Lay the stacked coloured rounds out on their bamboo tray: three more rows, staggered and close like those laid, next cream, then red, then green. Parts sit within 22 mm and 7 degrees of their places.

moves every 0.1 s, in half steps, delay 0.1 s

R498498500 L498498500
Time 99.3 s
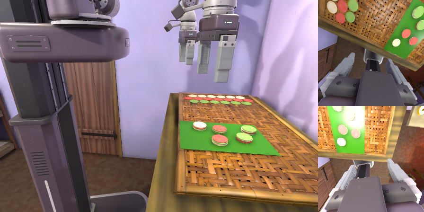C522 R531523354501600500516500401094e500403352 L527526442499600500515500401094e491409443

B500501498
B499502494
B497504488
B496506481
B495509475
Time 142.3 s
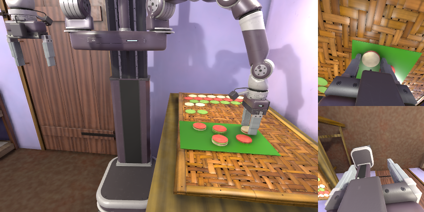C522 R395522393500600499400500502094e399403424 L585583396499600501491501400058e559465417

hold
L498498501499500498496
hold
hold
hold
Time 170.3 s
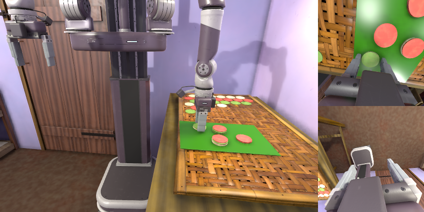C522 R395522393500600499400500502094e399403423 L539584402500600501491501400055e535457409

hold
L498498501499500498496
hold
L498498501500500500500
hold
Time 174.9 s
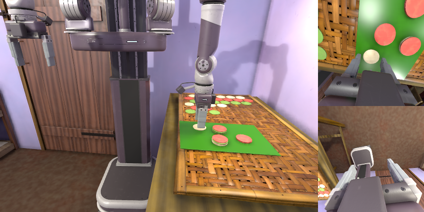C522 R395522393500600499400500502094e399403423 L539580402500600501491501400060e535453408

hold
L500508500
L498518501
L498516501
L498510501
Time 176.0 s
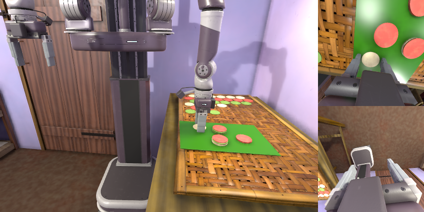C522 R395522393500600499400500502094e399403423 L539584402500600501491501400060e535458409

hold
L499498503
hold
L499498503498500501496
hold
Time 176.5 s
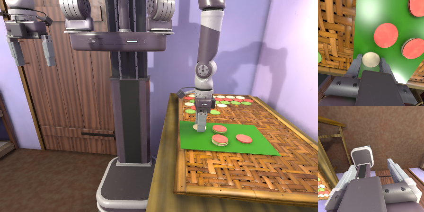C522 R395522393500600499400500502094e399403423 L539584402500600501491501400051e535458408

hold
hold
hold
hold
L502488504
L504470509
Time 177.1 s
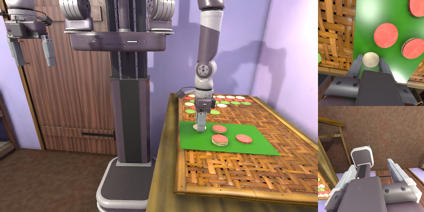C522 R395522393500600499400500502094e399403423 L539584402499600500491500400050e535458410

L521462525
L546468553
L564480573
L572492581
L574498584502500499500
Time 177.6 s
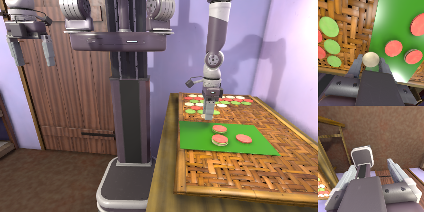C522 R395522393500600499400500502094e399403423 L551577414499600500491499400050e542451420

L572500585
L571502583
L569502584
Re500498500 L569500584e579500562
Re500500504 L571500583e585500561
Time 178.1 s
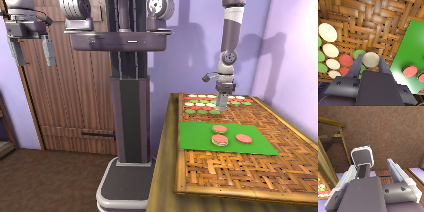C522 R395522393500600499400500502094e399403423 L572577436499600500491500400050e560450438

Re500502504 L569502582e571504568
L567502583e543510575
L567504583e525512575
L569510582e519524571
L558520565
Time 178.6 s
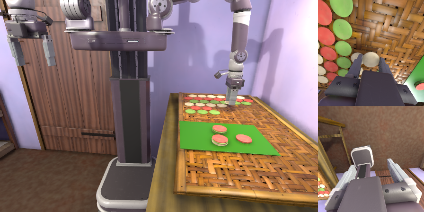C522 R395522393500600499400500502094e399403424 L592578458499600500491499400050e575452458

L535532541501500497500
L516530519
L505520506
L500508500
hold
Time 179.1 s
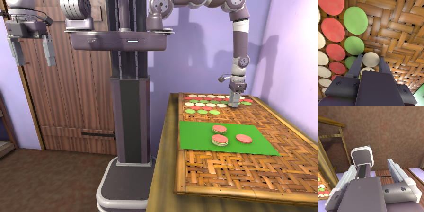C522 R395522393500600499400500502094e399403424 L599585465499600500491500400050e578460466

L498498501
hold
hold
L498498501500500500505
hold
hold
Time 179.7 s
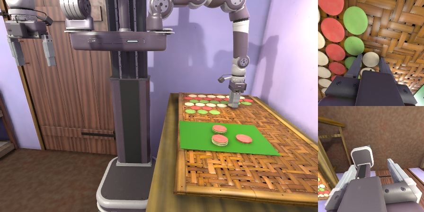C522 R395522393500600499400500502094e399403424 L599585465500600500491500400055e578461466

L496486497
L493468490
L481462465
L463466433500500500505
L452478414
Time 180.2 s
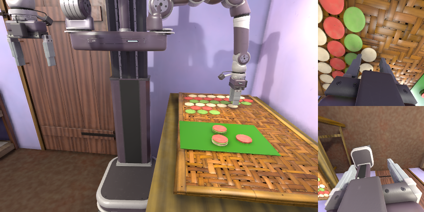C522 R395522393500600499400500502094e399403424 L597580462500600500491500400055e577455463

L449490404
L447496404
L447498404
L448498405
L448496405
